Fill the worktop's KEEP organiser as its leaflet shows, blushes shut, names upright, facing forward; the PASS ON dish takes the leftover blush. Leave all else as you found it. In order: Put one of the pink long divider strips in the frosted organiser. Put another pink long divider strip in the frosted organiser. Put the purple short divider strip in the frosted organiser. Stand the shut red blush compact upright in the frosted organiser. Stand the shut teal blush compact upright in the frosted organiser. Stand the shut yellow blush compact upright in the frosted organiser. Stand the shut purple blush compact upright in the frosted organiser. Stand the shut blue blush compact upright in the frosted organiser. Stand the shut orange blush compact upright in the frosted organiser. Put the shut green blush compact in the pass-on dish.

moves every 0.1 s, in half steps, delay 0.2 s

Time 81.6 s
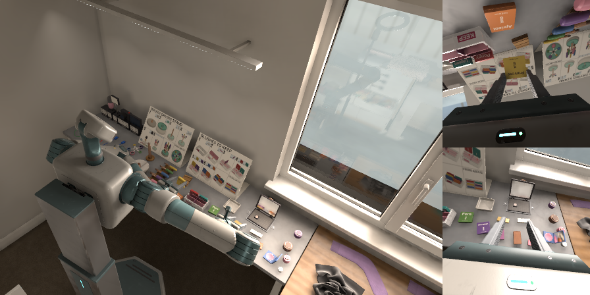C541 R558848495551564557578493438060e543748396 L474859575550532581417490555057e379817575

L550506465507502485500
hold
hold
hold
hold
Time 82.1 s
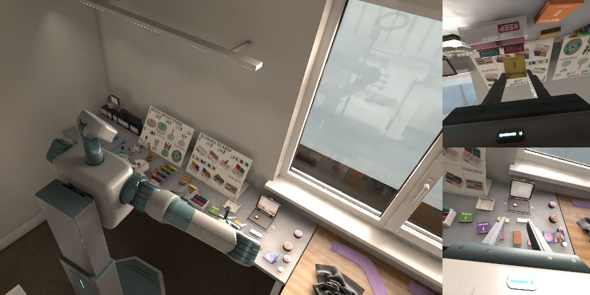C541 R558848495551564557578493438060e543748396 L490861564554517583416500554057e392823560

hold
hold
hold
hold
hold
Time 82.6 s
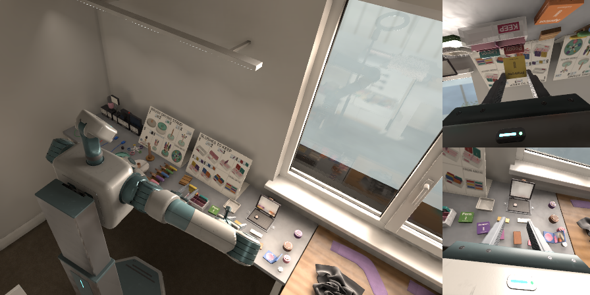C541 R558848495551564557578493438060e543748396 L490861564554518582416500555057e392823561

hold
L496498499
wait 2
L496514499500500498500
L496530501
L496538499
L496534499
L496530499
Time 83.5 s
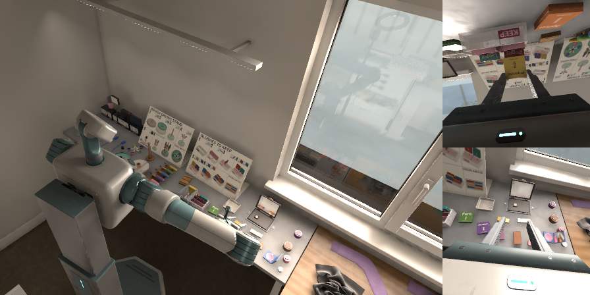C541 R558848495551564557578493438060e543748396 L490866564554517583416500555057e391825559

L496528499e504506489
L496526499
L496522499498500500500
L496522501
L496520501
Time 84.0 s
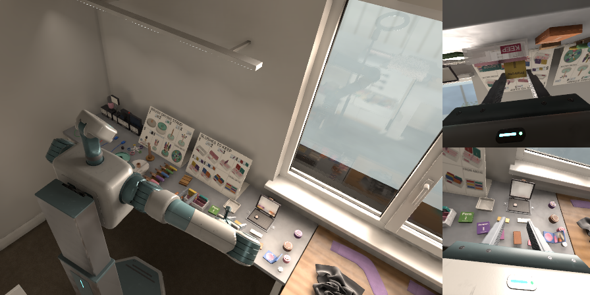C541 R558848495551564557578493438060e543748396 L489873564554517582416500555057e391827556

L498520500
L498520500
hold
L496504499
hold
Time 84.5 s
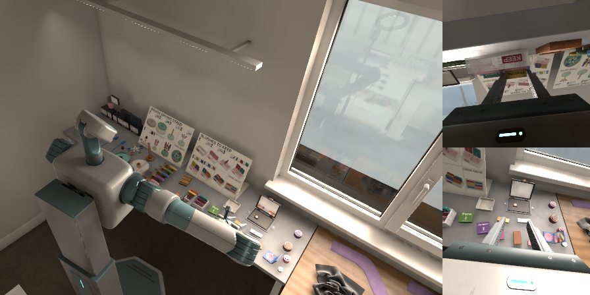C541 R558848495551564557578493438060e543748396 L489877565554518582416500555057e391828554

hold
hold
R491506513487498506510 L498498500500500500510
R485516526473498511500 L498494500500500500503
R478526539462496517500 L498478500
R473534544455496522500 L498460502e506484520
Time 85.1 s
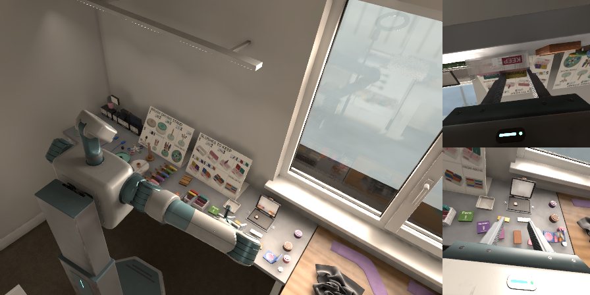C541 R557849497549569553579491439070e544749398 L489878564554518582416500555060e390829554

R468538549450494525500 L489444504e499478535
R462544550448492529500 L478436508498502502500e487474548
R460550551445490532500 L453438520493504505500e461472568
R459550553445490534500e527554644 L424446534489508506500e428468588
R459550555444488536500e521550657 L402456544484510507500e404462598
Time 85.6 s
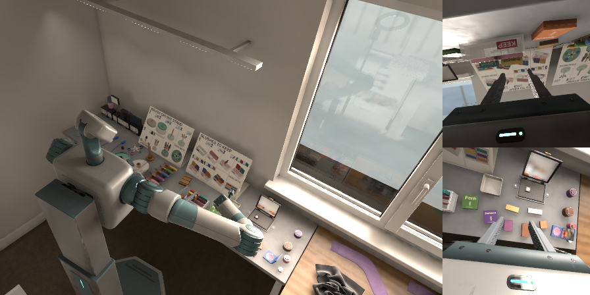C541 R552858507533590527583485447070e549759412 L487868565555519582417500556060e389825560

R459550555444488536500 L393462549482512509500e392456597
R459552553446488537500 L391464548482512509500e385450592
R460554551448490537500 L389468548482512509500e380444583
R463552546454490536500 L387470548482510509500e375436576
R468544541463492532500 L387472548482510509500e371428569
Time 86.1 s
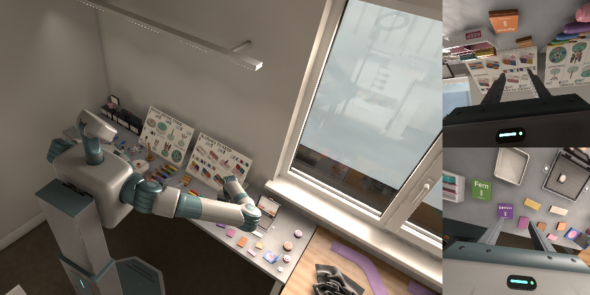C541 R544870519504599487591491460070e553771446 L465858576559534573422503562060e368816581

R476530528475494522500 L387472548482512509500e364418561
R487514514488498510500 L387474546480512508500e358412552
L385474545480512510500e352404541
L385476545480512510500e350398526
R498498498 L385478547482512511500e347394511
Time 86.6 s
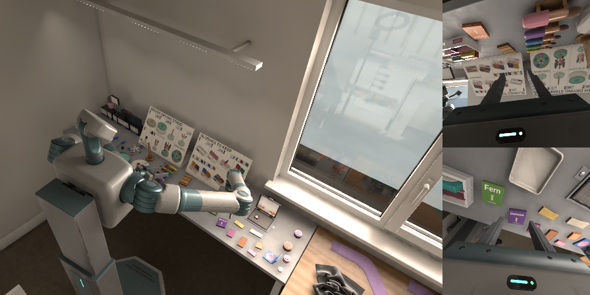C541 R539878527487593465594500466070e547780472 L438852588563550560428507569060e332795599

L385482547480512510500e348390497
L394486543482512509500e362396486
L407490537484510507500e386412478
L436494524489506504500
L467496512
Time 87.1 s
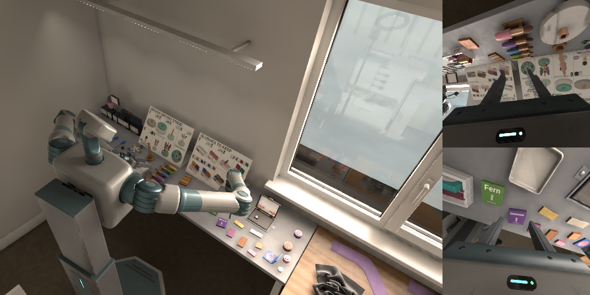C541 R539878527487593465594500466070e547780472 L415848598563561547434512574060e304776599

hold
L500498500500500502500
hold
hold
hold
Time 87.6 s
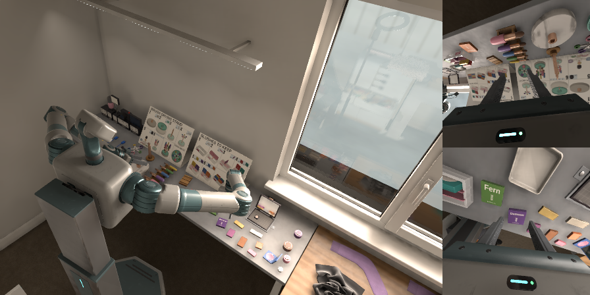C541 R539879527487593465594500466070e547780472 L409848600563564543435514575060e294769596

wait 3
L500500498
hold
hold
L498498498
hold
R500502500500500500495
R500520500
R502538502500498500500
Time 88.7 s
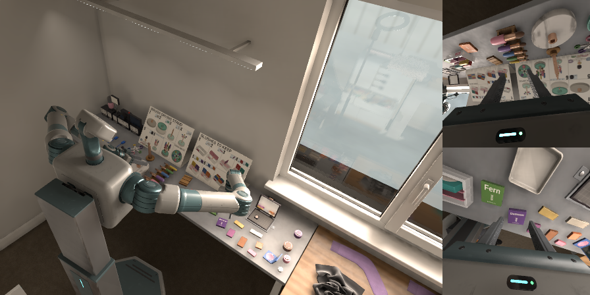C541 R539878527487593465594500466070e547780472 L409848600563564543435513575060e294769597

R500546502
R500542500
R500538498
R500530498
R498518498
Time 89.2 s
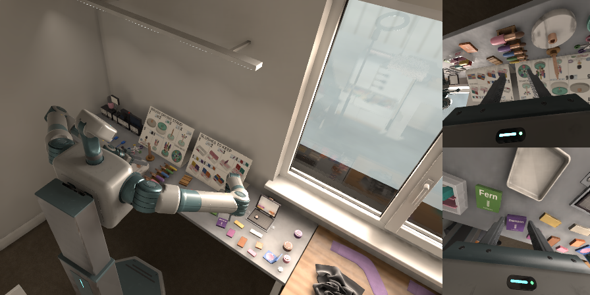C541 R539888527487593465594500467065e544786475 L409848600563564543435513575060e294769597

hold
hold
hold
R500498498
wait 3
R498498498500500500460
R498498500500500500460
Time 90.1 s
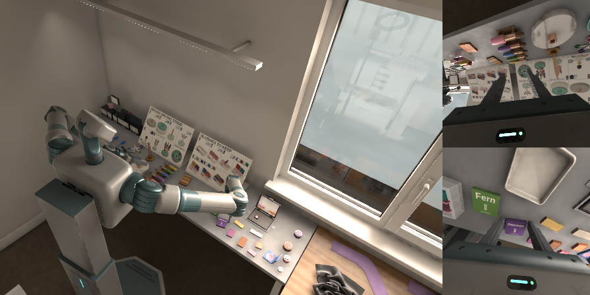C541 R539890527487593465594500467065e544787476 L409848600563564543435513575060e294769597

R498498500500500500460
R498498500500500500490
R498494498500500500490
R500474498500500500490
R498452500
R496436501502500498500
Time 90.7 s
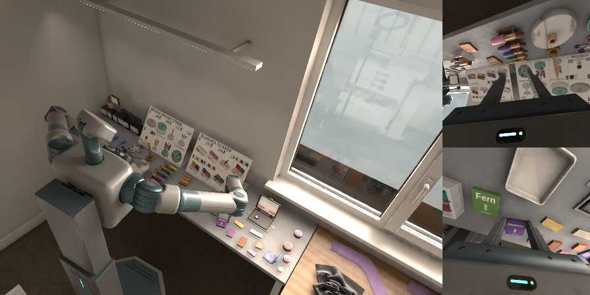C541 R539890527487593465594500467057e544787476 L409848600563564543435513575060e294769597

R487432506507500495500e518464481
R479430516521502484500e524458460
R467432524537506475500e527456442
R457438531548508471500
R452444536553508469500
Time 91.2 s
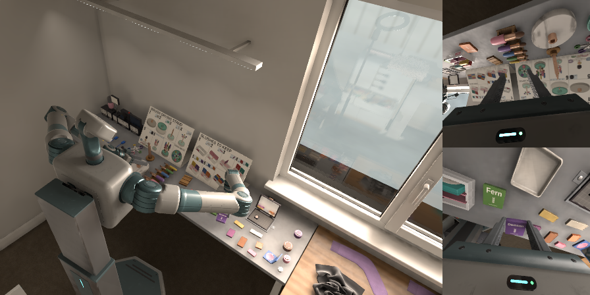C541 R537876529494596473594496466057e549778467 L409848600563564543435514575060e294769597

R450454539555506470500
R447460541557506470500
R448468539559506471500
R447470541559506471500
R448472539558506472500
